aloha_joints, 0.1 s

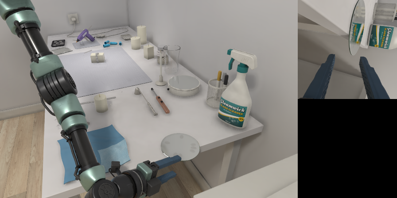R joints 61 32 34 37 47 -92 -27, 391 -348 8, 88 31 -35, 33 12 94, 44. Torso joints 614. Camera 184 -722 508, 29 80 -53, 93 -37 -3
[1.062, 0.557, 0.592, 0.654, 0.829, -1.608, -0.469, 0.56, 0.614]

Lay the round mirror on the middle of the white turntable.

[1.104, 0.598, 0.580, 0.547, 0.808, -1.590, -0.528, 0.56, 0.614]
